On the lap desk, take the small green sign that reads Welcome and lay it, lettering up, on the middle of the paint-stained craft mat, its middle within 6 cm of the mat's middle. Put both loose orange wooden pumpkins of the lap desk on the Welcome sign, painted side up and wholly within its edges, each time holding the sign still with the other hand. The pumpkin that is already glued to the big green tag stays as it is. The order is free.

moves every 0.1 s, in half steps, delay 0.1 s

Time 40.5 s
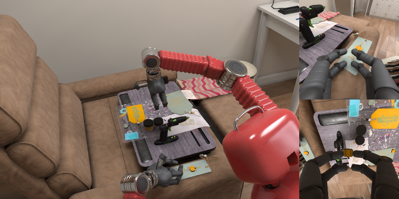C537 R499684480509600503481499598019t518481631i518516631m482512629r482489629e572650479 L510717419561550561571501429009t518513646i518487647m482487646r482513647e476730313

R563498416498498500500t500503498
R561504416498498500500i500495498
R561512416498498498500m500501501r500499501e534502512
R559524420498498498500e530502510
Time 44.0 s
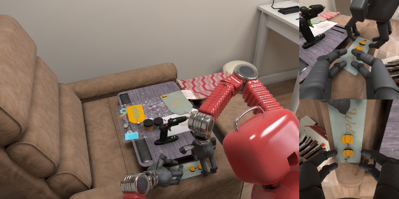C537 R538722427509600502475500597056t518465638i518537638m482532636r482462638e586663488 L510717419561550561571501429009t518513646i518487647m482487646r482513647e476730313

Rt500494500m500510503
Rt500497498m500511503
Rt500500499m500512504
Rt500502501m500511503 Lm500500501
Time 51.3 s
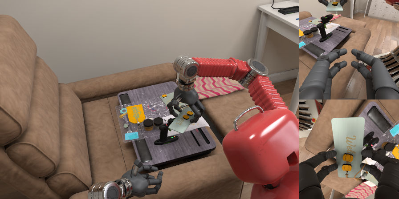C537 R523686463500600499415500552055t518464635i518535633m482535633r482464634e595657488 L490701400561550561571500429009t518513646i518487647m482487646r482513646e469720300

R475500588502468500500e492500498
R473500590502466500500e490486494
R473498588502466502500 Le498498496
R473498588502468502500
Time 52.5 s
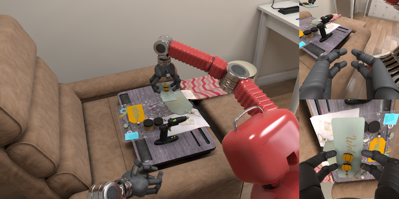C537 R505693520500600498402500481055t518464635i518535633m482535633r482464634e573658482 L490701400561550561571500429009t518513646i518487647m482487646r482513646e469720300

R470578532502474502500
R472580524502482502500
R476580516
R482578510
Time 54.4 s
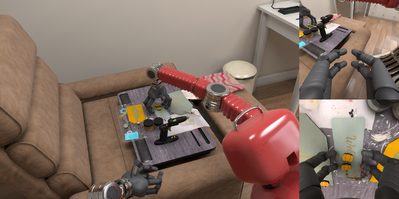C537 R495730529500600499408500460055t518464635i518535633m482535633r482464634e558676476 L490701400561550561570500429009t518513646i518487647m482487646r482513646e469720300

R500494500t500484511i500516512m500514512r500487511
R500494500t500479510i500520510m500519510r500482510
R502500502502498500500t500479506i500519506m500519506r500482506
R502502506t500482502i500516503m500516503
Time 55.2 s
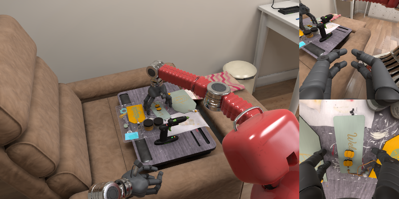C537 R495727531499600501408500460114t518436646i518566647m482565647r482441646e558674476 L490701400561550561570500429009t518513646i518487647m482487646r482513646e469720300

R506494506t500521501i500464500m500466499r500531499
R506494504i500472499r500522498
R506496502t500509499i500486498m500490498r500509499
R506494502t500501499i500500499m500502500r500499500
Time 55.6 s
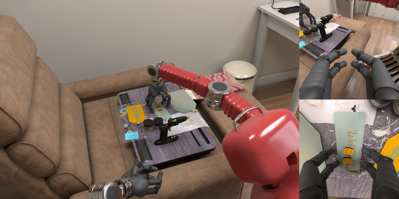C537 R496727532498600503409500460063t518457648i518536647m482534647r482468646e559674477 L490701400561550561570500429009t518513646i518487647m482487646r482513646e469720300

R504494500t500487499i500524499m500524499r500475500
R504492500t500484499i500528499m500527499r500471499
Rt500486499i500521499m500520499r500478499
Rt500493500i500508500
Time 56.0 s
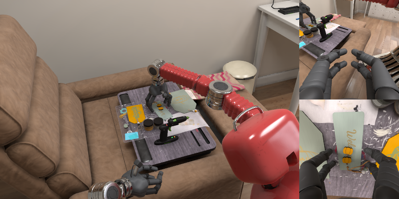C537 R497726532499600503408500460088t518448647i518552647m482551647r482449647e560674478 L490701400561550561570500429009t518513646i518487647m482487646r482513646e469720300

Ri500501500m500502500r500498500
hold
Ri500499500
hold
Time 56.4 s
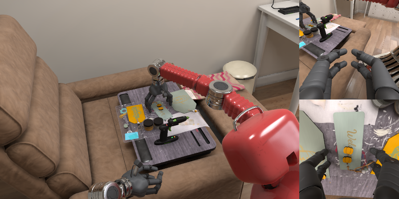C537 R497726532499600503408500460102t518441647i518559646m482559646r482440646e560674478 L490701400561550561570500429009t518513646i518487647m482487646r482513646e469720300

Ri500501500m500501500
R500494500t500496500i500504500m500504500r500496500
R500490500t500492500i500508500m500507500r500493500
R500486502502500502500t500490500i500510500m500510500r500490500
R502484504504500502500t500491500i500511500m500511500r500490500
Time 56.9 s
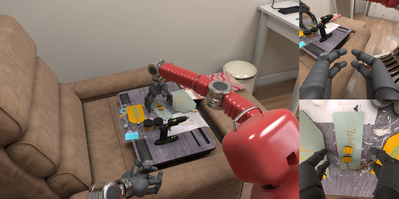C537 R496725532499600503409500460111t518436647i518563647m482563647r482437646e560673477 L490701400561550561570500429009t518513646i518487647m482487646r482513646e469720300

R504484504t500493500r500493500
R504484504502500500500
R504482504t500499500
R504480504502500502500
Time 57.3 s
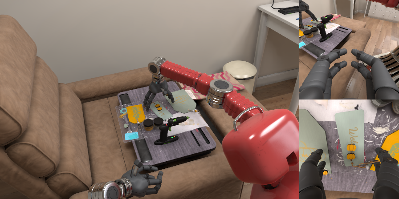C537 R497723534498600505409500460126t518426647i518574646m482574646r482426646e561672478 L490701400561550561570500429009t518513646i518487647m482487646r482513646e469720300

R504482502
R506484502
R506486500
R504486500
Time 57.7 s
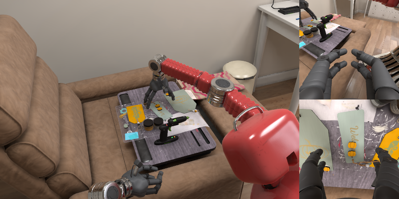C537 R497719534497600506409499460126t518426647i518574646m482574647r482426646e562671479 L490701400561550561570500429009t518513646i518487647m482487646r482513646e469720300

hold
hold
hold
hold
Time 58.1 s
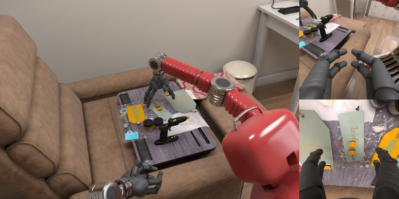C537 R498718534497600506409499460126t518426647i518574646m482574647r482426646e562670478 L490701400561550561570500429009t518513646i518487647m482487646r482513646e469720300

R504498504502500500500
R506498510506500502500e516496510
R506498514506500504500
R506498514506500504500
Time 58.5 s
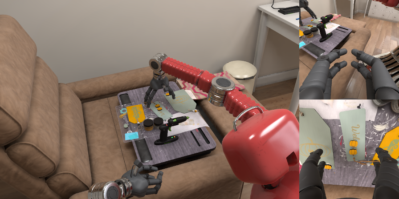C537 R498718536497600508409500460126t518426647i518574646m482574647r482426646e563670479 L490701400561550561570500429009t518513646i518487647m482487646r482513646e469720300

R506498516506500504500
R508496518508500504500
R506490514506500504500
R504486512504500504500
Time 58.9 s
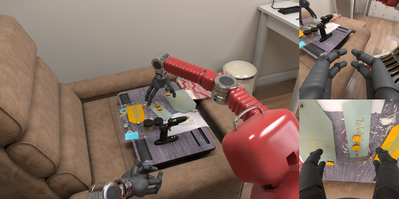C537 R499718540494599513409499460126t518426647i518574646m482574646r482426646e567670481 L490701400561550561570500429009t518513646i518487647m482487646r482513646e469720300

R502482508504500502500
R504482504504500502500
R502486502
hold
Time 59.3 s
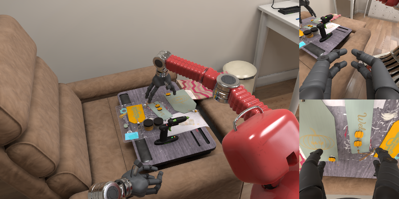C537 R500715542492598516409499460126t518426647i518574646m482574646r482426646e569669482 L490701400561550561570500429009t518513646i518487647m482487646r482513646e469720300

hold
hold
R506476494 Lt500502500i500498499m500498500r500502500
R510454486498500500500 Lt500506500i500494499m500494500r500505500
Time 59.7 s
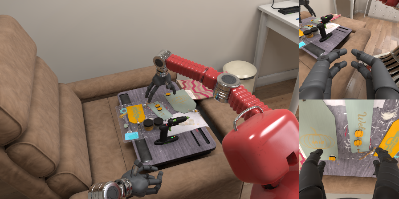C537 R500715542491598516409498460126t518426647i518574646m482574646r482426646e569668482 L490701400561550561570500429009t518513646i518487647m482487646r482513646e469720300

R516436474494500496500 Lt500509500i500491500m500491500r500508500
R522430464488500492500 Lt500510500i500489500m500489500r500510500
R530434454484498492500 Lt500510500i500489500m500489500r500512500
R534440450482498492500 Lt500510500i500489500m500489500r500512500
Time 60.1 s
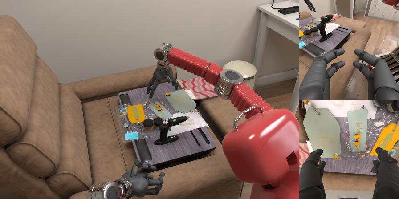C537 R503703537494599511409499460126t518426647i518574646m482574646r482426646e570663482 L490701400561550561570500429027t518522646i518479647m482479646r482520646e469720300

R530452456486500492500e520476500 Lt500511500i500489500m500489500r500512500
R522464464490500494500 Lt500511500i500488500m500488500r500511500
R516478480 Lt500509500i500490500m500490500r500510500
R506492492
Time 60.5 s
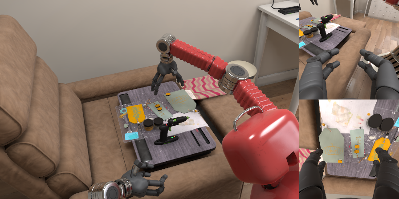C537 R510693527499600501409500459126t518426647i518574646m482574646r482426646e575658483 L490701400561550561570500429054t518535646i518466646m482466646r482535646e469720300

R502498498498500500500
Lr500501500
hold
hold
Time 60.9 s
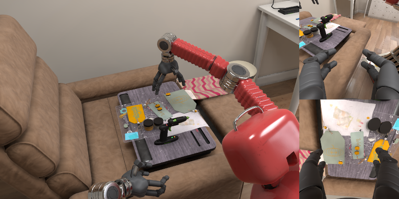C537 R510692526499600500409499459126t518426647i518574646m482574646r482426646e576658483 L490701400561550561570500429065t518541646i518460646m482460646r482541646e469720300

hold
hold
hold
hold
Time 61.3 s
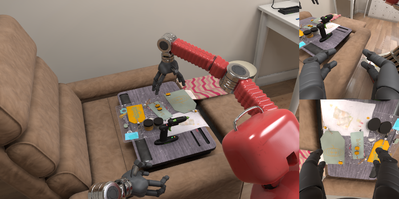C537 R510692526500600500409499459126t518426647i518574646m482574646r482426646e576658483 L490701400561550561570500429065t518541646i518459646m482459646r482541646e469720300

hold
hold
hold
hold
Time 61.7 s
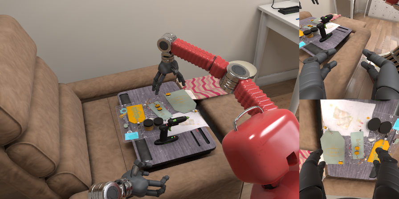C537 R510692526500600500409500459126t518426647i518574646m482574646r482426646e576658483 L490701400561550561570500429065t518541646i518459646m482459646r482541646e469720300

done
